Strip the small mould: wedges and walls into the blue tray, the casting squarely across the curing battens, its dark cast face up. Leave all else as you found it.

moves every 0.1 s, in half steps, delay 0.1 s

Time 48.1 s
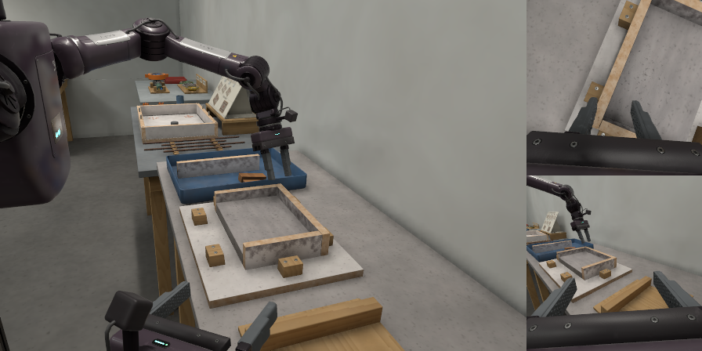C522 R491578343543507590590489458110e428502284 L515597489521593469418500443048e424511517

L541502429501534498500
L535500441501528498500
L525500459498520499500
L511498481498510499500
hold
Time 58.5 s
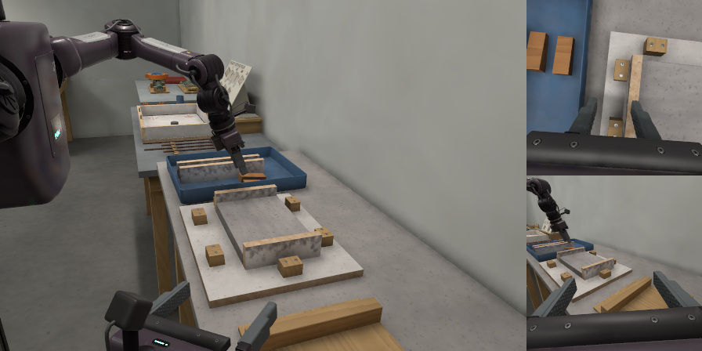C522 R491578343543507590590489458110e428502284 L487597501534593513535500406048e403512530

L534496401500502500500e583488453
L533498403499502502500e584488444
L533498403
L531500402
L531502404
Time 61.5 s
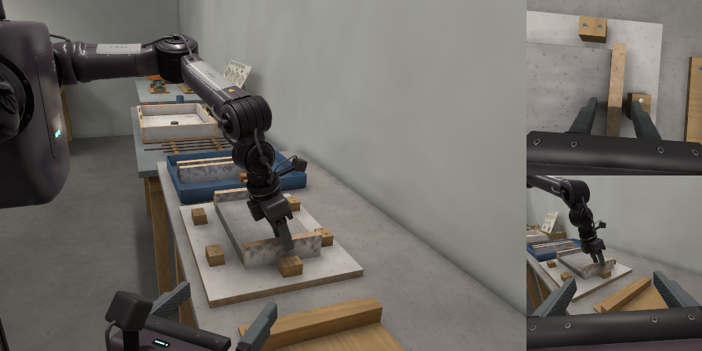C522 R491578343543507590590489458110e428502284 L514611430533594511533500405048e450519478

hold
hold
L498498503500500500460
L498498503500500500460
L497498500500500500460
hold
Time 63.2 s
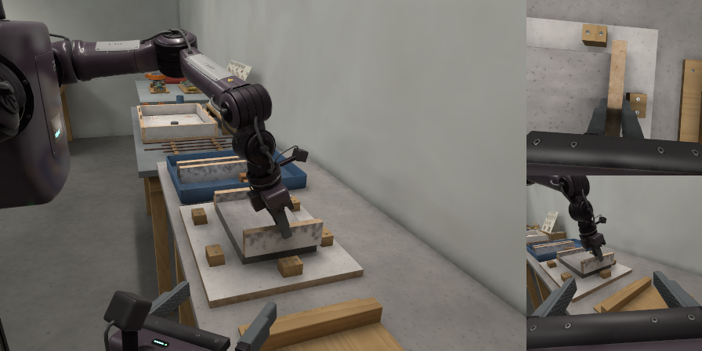C522 R490577343543507590590489458110e428502284 L514603430533594511533500405018e449517478

L474438550e474436540
L456474579e464464570
L447496595e457488587
L446500599500498500500e451494586
L449502596e447500580
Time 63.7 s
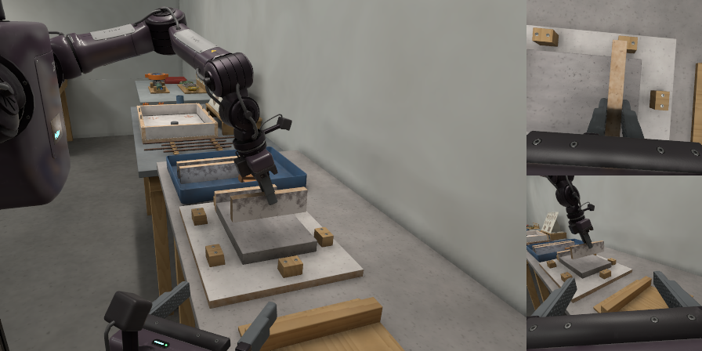C522 R490577343543507590590489458110e428502284 L505593448533594511533500405018e441505494

L448502593e441500576
L448502593e434498571
L448500593
L450500594500498500500
L449502596
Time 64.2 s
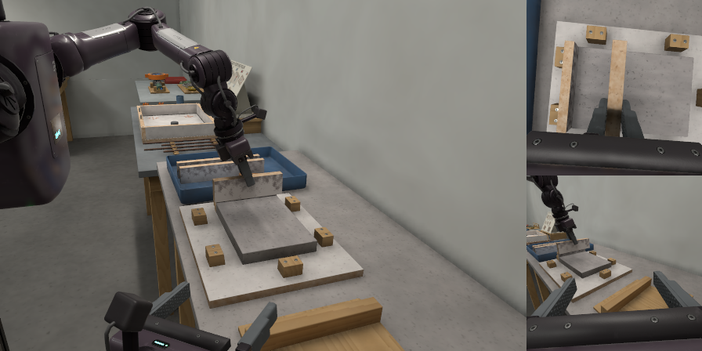C522 R491578343543507590590489458110e428502284 L492593474533594512533500406018e424505516

L448500593
L448500593
L449500596
L449502596
L448504593500498500500
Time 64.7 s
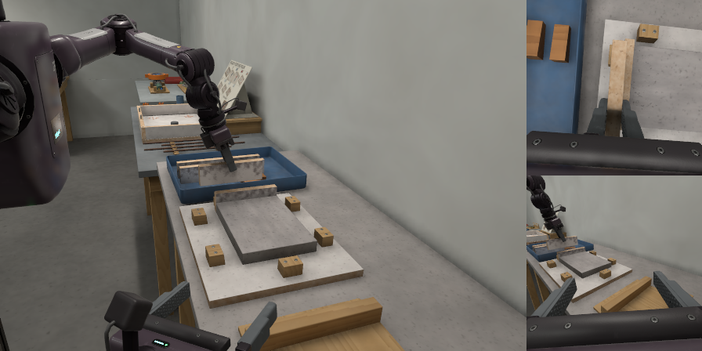C522 R491578343543507590590489458110e428502284 L479594500533594512534500406018e399510531

L450506594
L450508594
L448508593
L449510592
L453512587
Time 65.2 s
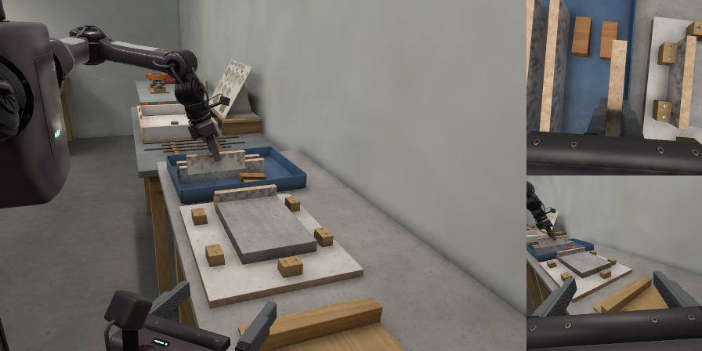C522 R490577343543507590590489458110e428502284 L466596526533594512535500406018e374517535

L462510571
L474506550
L486502527
hold
hold
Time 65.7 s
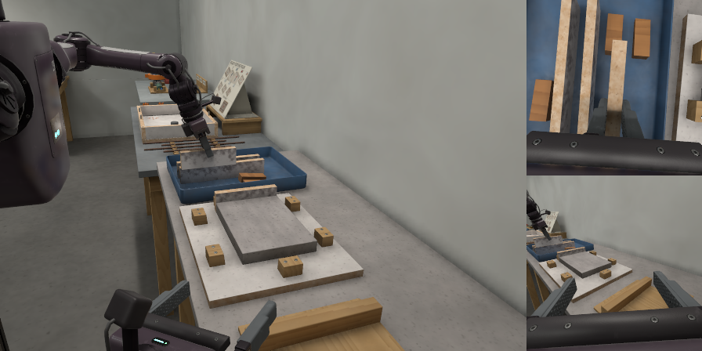C522 R490577344543507590590489458110e428502284 L459599541533594512535500406018e363522534

L498498496
L497502498
L498514499500498500500
L498530499
L500548497
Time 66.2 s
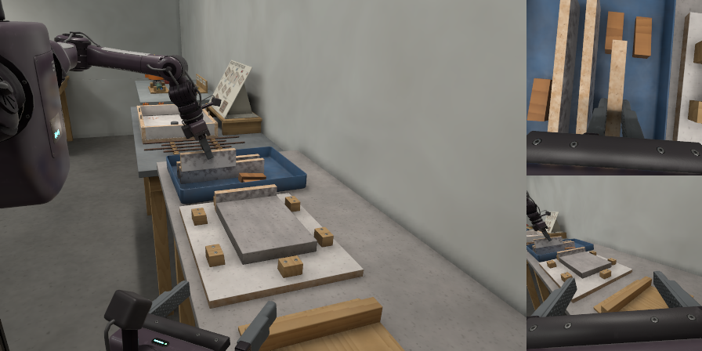C522 R490577343543507590590489458110e428502284 L459601541532594512536500407018e363522534

L497560498
L497554498
L497538498
L497526498
L497520498500500500518
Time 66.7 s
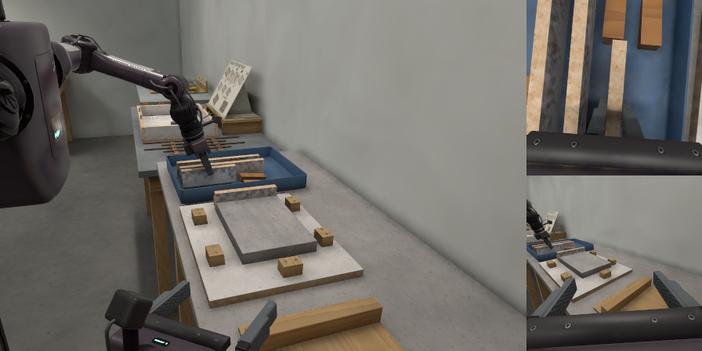C522 R490577344543507590590489458110e428502284 L459615540532594512536500407018e366523535

L498510499
hold
hold
hold
hold
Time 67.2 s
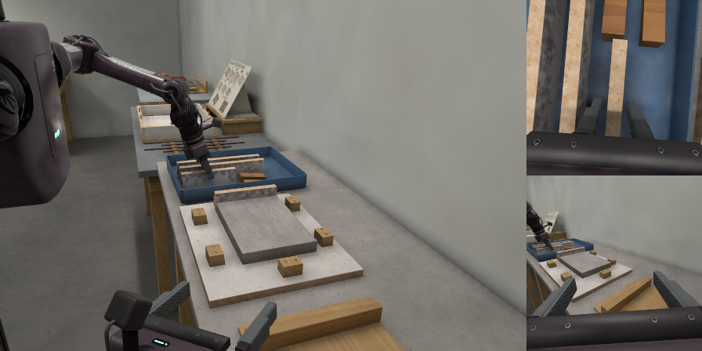C522 R491578343543507590590489458110e428502284 L459617540532594512536500407036e367524535

hold
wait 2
L498476499
L500452497500500500512
L507430487
L518420471
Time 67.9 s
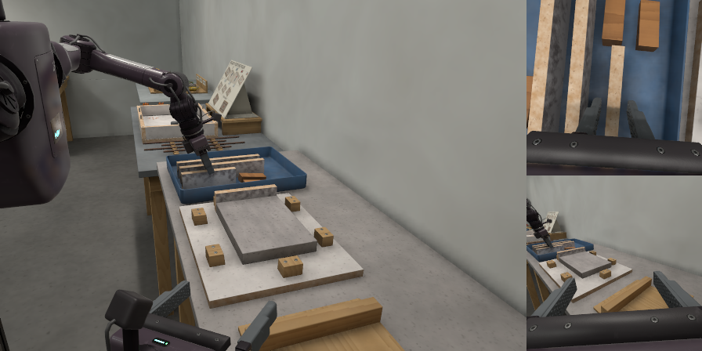C522 R490577344543507590590489458110e428502284 L459610540532594512536500407036e366523535

L534436446
L548460426500502503500e565468505
L555478419e584470503
L555486416499502502500e588474497
L553496412498502503500
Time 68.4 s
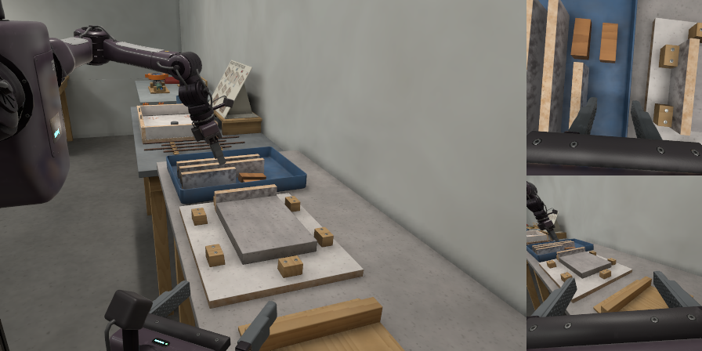C522 R491577343543507590590489458110e428502284 L471597522531594512535500406048e377518535

L554498414
L553502415
L551504421499502502500
L541504436
L527504455
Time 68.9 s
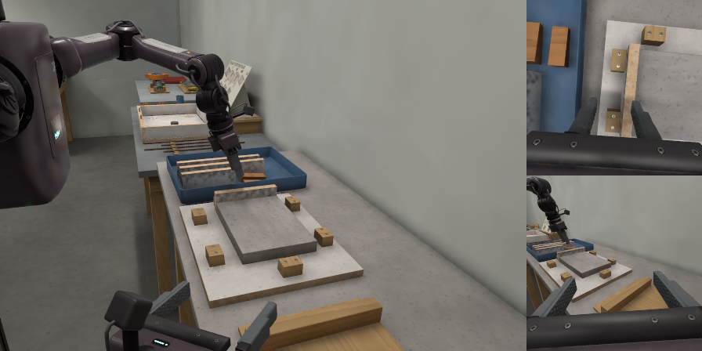C522 R491578343543507590590489458110e428502284 L485598499529595511533501406048e402513530

L511502478
L501498496
hold
hold
L505516503e507500497
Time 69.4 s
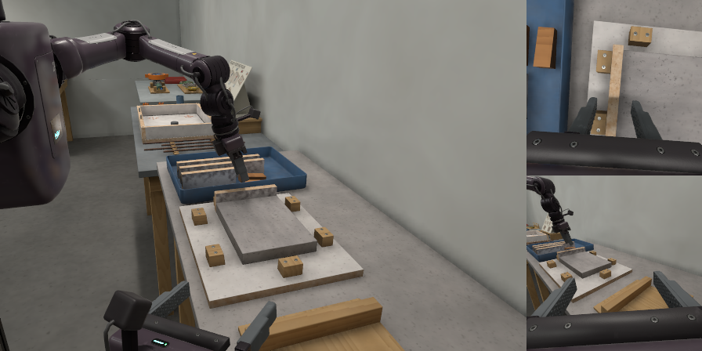C522 R490577343543507590590489458110e428502284 L488598495529595511533500406048e408513528

L513536507
L511548508
L510552507
L505544503
L500534503498500499500
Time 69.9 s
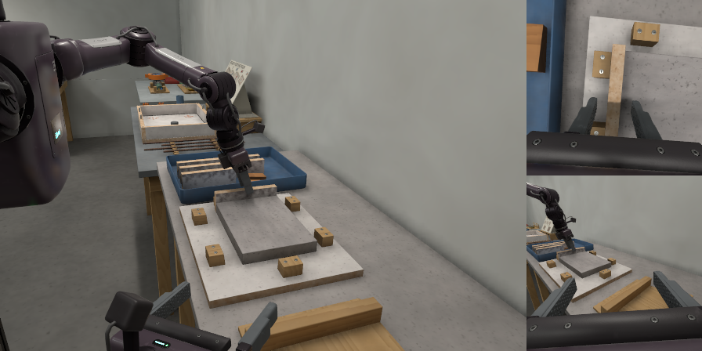C522 R491578343543507590590489458110e428502284 L491609496529595510533500406048e412516526

L496520502
hold
hold
L497498500500500500460
L499498502500500500460
L499498502500500500460
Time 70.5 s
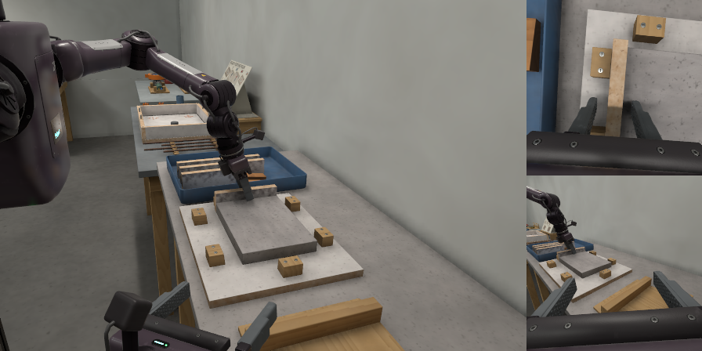C522 R491578343543507590590489458110e428502284 L491613496529595510533500406048e412519526

hold
L497498500500500500460
L497498500500500500469
hold
hold
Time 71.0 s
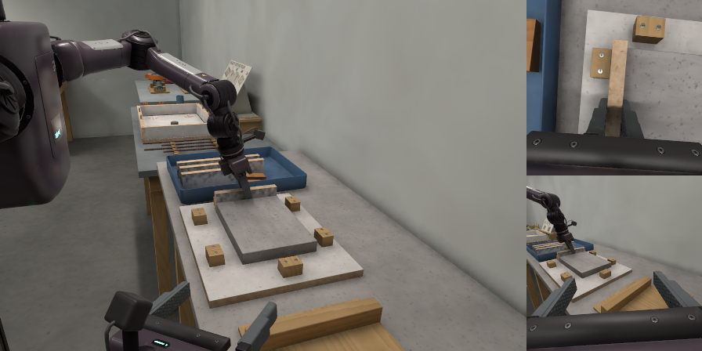C522 R491578343543507590590489458110e428502284 L491613496529595510533500406018e413519526

hold
L497490500
L497478500
L497456500
L494438501
L491420509e482466504
L482414522e470462508
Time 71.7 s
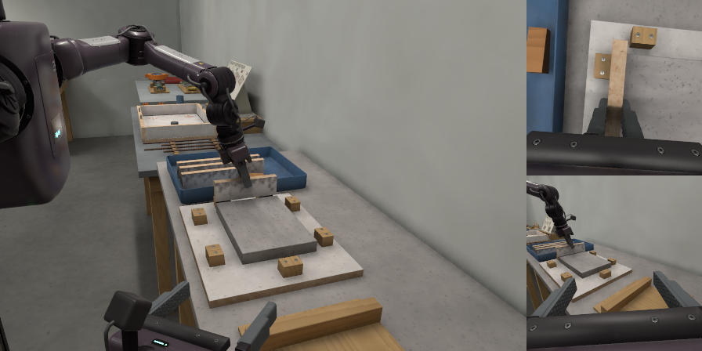C522 R490577343543507590590489458110e428502284 L491603496529595510533500406018e411516527

L459444547e444480519
L436482570500498500500
L426502583
L425506584500498500500
L427512581
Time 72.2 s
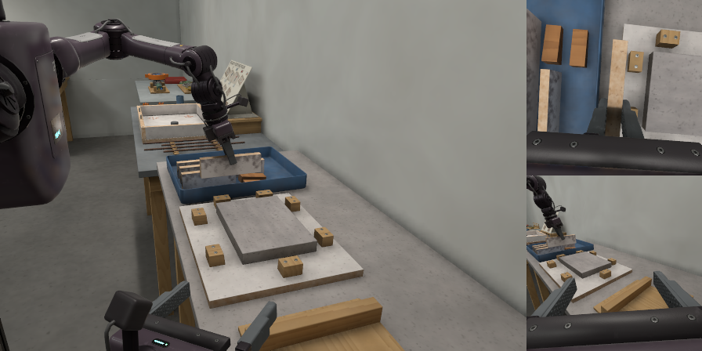C522 R490577343543507590590489458110e428502284 L477594512529595510534500406018e393513533

L433518573500498500500
L447520558
L461520541
L480512520
L494502505
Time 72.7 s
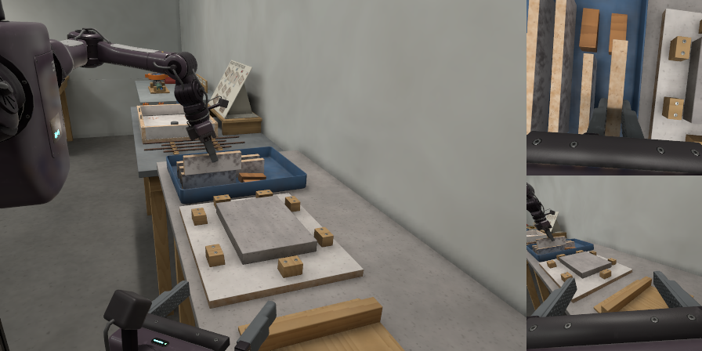C522 R490577343543507590590489458110e428502284 L463599529529595510535500406018e373519535

hold
hold
hold
hold
L497514500
L497532500
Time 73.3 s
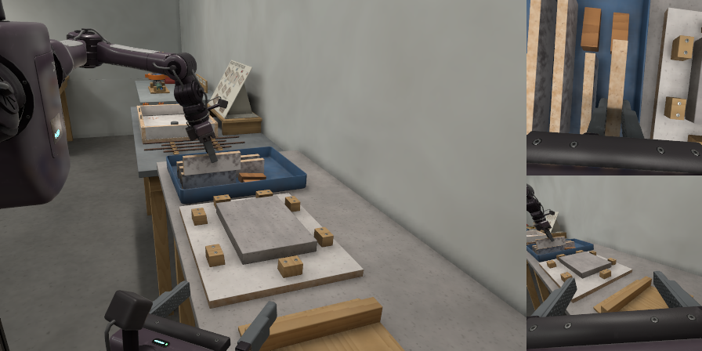C522 R490577343543507590590489458110e428502284 L463599529529595511535500406018e372520535

L497550500
L498558499e514504500
L497552498e516502502
L497538498
L496528499
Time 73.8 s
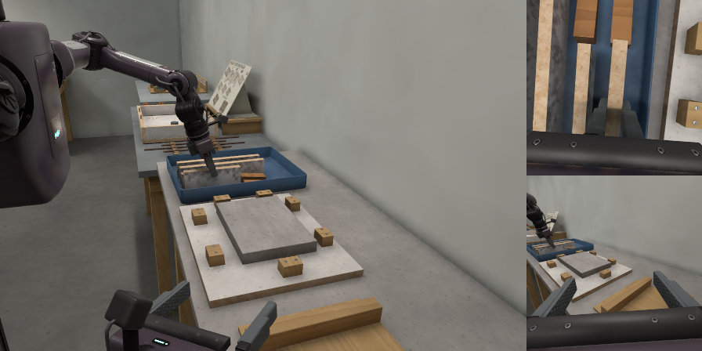C522 R491577343543507590590489458110e428502284 L463612529529595511535500406018e374521536

L497520500500498500518
L498510499
hold
hold
hold
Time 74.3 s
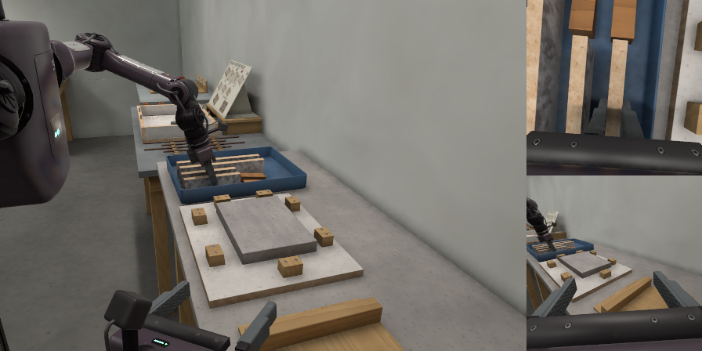C522 R490577343543507590590489458110e428502284 L463617529529595511536500407018e376522536

hold
hold
hold
R504504518495502507460 L497490500
R512510538492506514460 L497480500
R518516557489510522460 L497468500
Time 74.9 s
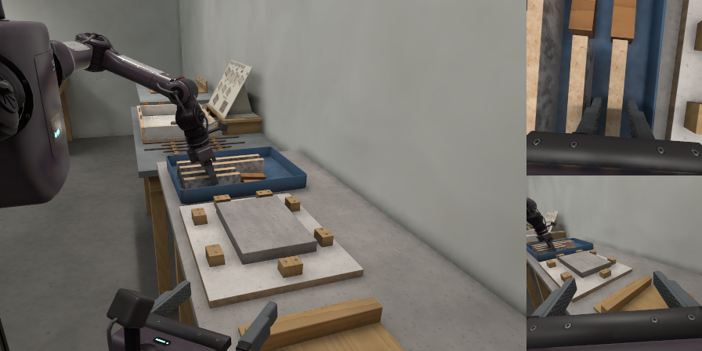C522 R491578345544509590590490457110e428501284 L463616528529595511536500407036e376522536

R522520570486512527500 L497458500
R523522575483512530500 L502450497
R521524577481512530460 L507446493498502499464
R521524577482512532460 L517454480494504498500
R521524577483512530460 L529468469490504497500
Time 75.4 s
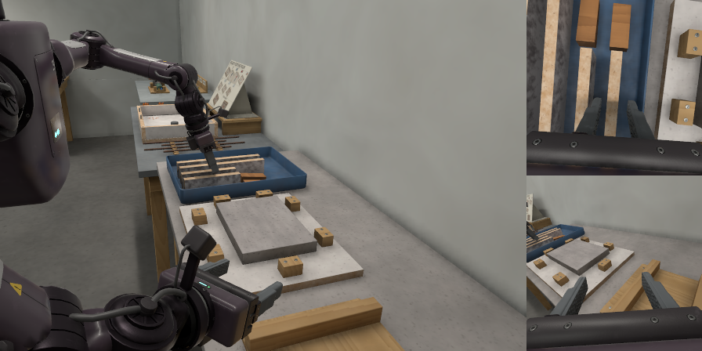C522 R498584364548531582585507448070e429497285 L464604528529595510535499406036e373520535

R523524575483512530460 L541484460487504498500
R523524575482512532460 L543498457484506498500e546486498
R523524575482512532500 L543504457485506497500
R520522576482512532500 L543502457485506497500
R518522572483512530500 L541504456485506497500
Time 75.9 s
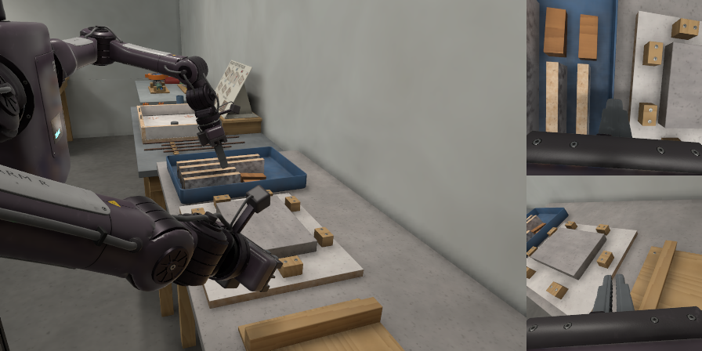C522 R505591385543556571574522437000e436512284 L475601518531595497531487406000e382517535

R519520570483512530500 L542504459485506497500
R519522570482512529500 L542504459485506497500
R517522573481510530500 L542504459487504498500
R514524576482510532500 L536504464488504496500
R513522578482510532500e592546629 L529502469490504497500
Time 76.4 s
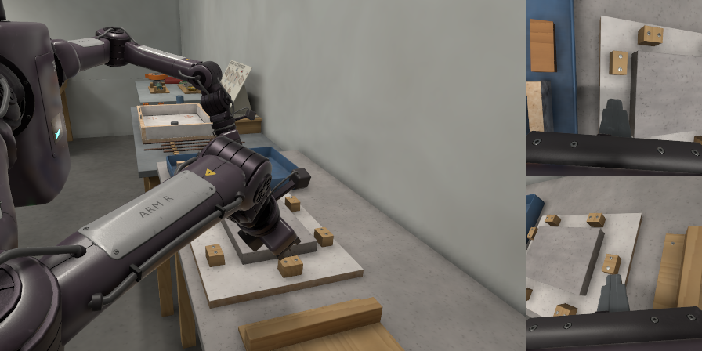C522 R512597405531576556559531425000e457550299 L486602506532593483526474407000e393518533

R511520577483510530500e584508626 L520502475491504499500
R513518575482510529500e576480618 L516498482494502498500
R510516559485510524500e558470598 L507498490
R505508541490508517500e537470568
R502504518e519482536 L497498498
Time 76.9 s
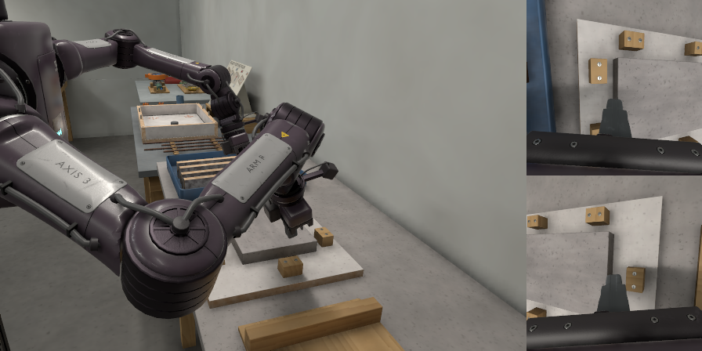C522 R517602425513590542542533415000e479552330 L492603500533591475523467409000e398519532

hold
R498500496500500500500
hold
hold
hold
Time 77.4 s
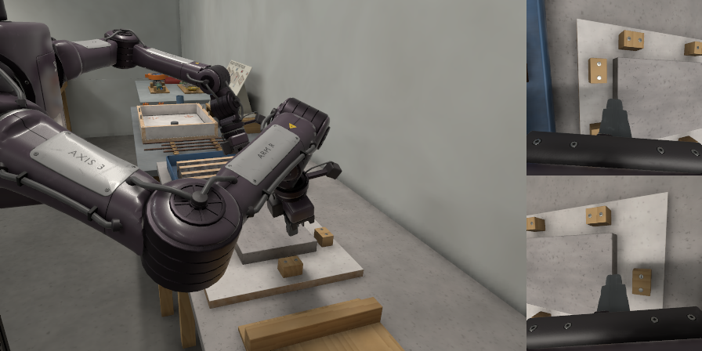C522 R517603428510591540539533414000e481550334 L492603500533591475523467408000e398519532

hold
R498498496 L498498496
hold
hold
R498498499
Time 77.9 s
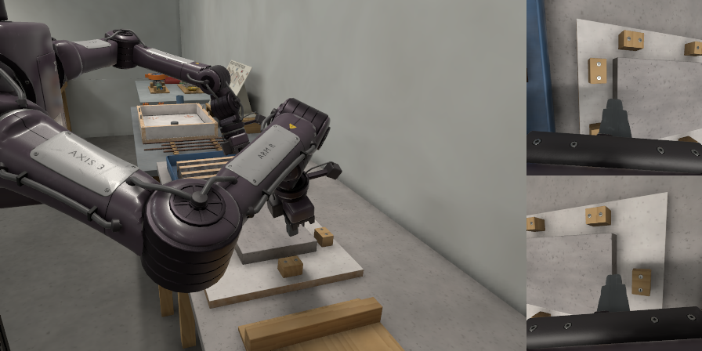C522 R517603428510591540539533414000e481550334 L492603500533591475523467408000e398519532

hold
R500506500499500502500 L501506498
R502522504495500504500e509490519 L505524496501500506500
R503540510492502504500e513482529 L509540494503498510500
R508550513491502506500e514484539 L513550492503498512500
R507554510490502507500e510492541 L512554494503498512500
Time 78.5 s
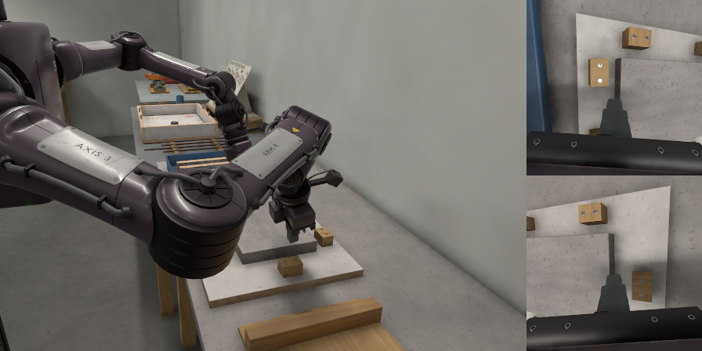C522 R518610429508593535537530412000e482548337 L494610499528593477526469408000e403520531

R504548505493500507500 L508548496503500510500
R500534507495500504500 L503534492501500506500
R492518514 L503516482500500503500
R489504519 L506504477
R487500522 L507498476
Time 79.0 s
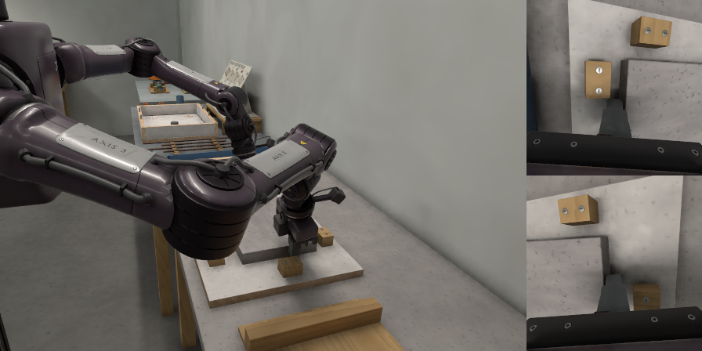C522 R520619432504595530535527410000e484548345 L496619497522595479528473408000e413523526

R483492527 L508490469
R480476528510498497500 L506474467496502492500
R474456526515498493500 L500454466495504487500
R469436522517498490500 L495434462494504481500e467478516
R462424519520496490500 L489422460493504478500
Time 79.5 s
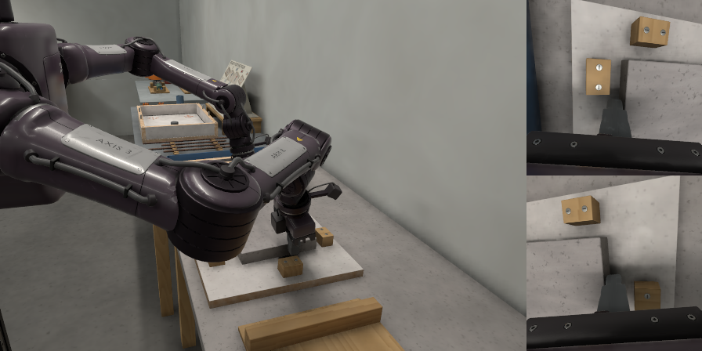C522 R519617432509595529536524410000e484548344 L495617497524595483528476407000e411522527

R458428517520496490500 L485426460493504478500
R457436516521496491500 L483434458491506479500
R457442516521496491500 L481440457491506479500
R454444513521496491500 L479444458492506480500
R447446512520496492500 L474446457492506480500
